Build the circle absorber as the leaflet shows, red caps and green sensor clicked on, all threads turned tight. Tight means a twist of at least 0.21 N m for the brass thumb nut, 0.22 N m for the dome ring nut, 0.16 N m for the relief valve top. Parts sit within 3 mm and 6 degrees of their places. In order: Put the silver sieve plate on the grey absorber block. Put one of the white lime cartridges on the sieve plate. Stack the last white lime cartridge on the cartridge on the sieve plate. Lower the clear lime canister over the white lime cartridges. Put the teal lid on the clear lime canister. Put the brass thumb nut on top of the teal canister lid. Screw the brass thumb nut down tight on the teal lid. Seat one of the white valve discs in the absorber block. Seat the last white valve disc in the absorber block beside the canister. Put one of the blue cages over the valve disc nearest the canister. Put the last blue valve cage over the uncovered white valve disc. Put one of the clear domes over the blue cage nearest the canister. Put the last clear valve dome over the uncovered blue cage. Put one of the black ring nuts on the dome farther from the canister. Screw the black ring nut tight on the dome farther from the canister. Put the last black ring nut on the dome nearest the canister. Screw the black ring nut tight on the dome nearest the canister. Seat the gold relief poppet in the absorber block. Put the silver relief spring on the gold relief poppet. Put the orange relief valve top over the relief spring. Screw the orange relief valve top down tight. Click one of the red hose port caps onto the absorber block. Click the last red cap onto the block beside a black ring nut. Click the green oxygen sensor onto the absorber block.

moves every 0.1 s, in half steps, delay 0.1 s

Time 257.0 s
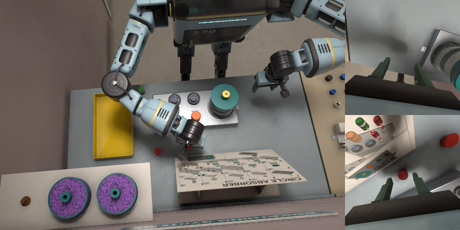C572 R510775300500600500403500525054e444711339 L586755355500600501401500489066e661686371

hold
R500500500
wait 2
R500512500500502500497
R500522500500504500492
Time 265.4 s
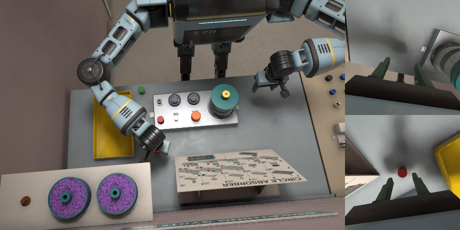C572 R476773293501600499403501526051e423708350 L586755355500600501401500488066e661687371

R499510499
hold
R500500500
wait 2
R500512500501502501497
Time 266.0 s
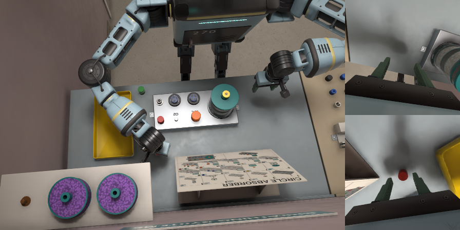C572 R476775293501600499403501526054e424709350 L586755355500600501401500488066e661687371

R499524501501502501492
R499528501
R499526501500500500497
R500520500
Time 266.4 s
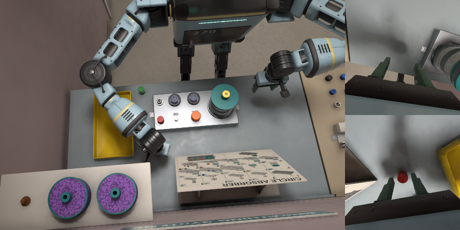C572 R475779293501600500404501527046e425711350 L586755355500600501401500488066e661687371

R500514500
hold
hold
R500500500500500500472
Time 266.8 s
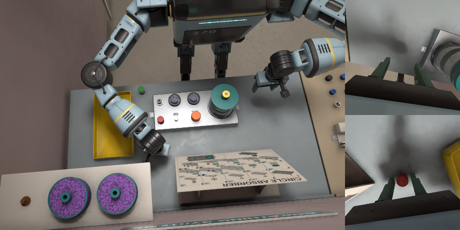C572 R475782293501600500404501527043e425713350 L586755355500600501401500488066e661687371

hold
hold
hold
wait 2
R500484503
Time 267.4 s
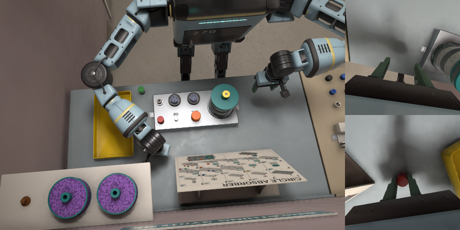C572 R475782293500600500404501527027e425713350 L586755355500600501401500488066e661687371

R499466507e492478503
R494454519
R489450536
R485454559
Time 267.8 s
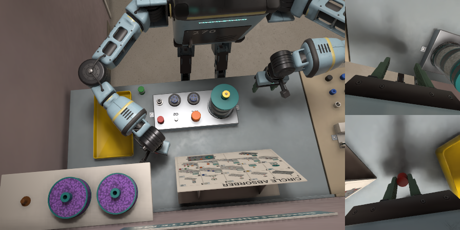C572 R475775295500600499404501527027e423709351 L586754355500600501401500488066e661686372

R480458576
R476466586
R478470590
R482472594e453480555
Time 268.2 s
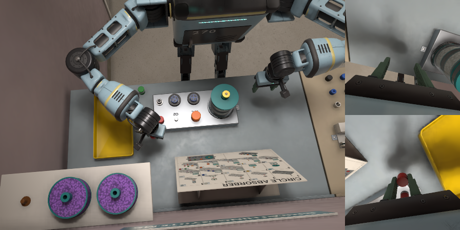C572 R471766311501600499404501527027e412705361 L586755355500600501401500489066e661686371

R488472594
R501474589
R515476586
R528480576
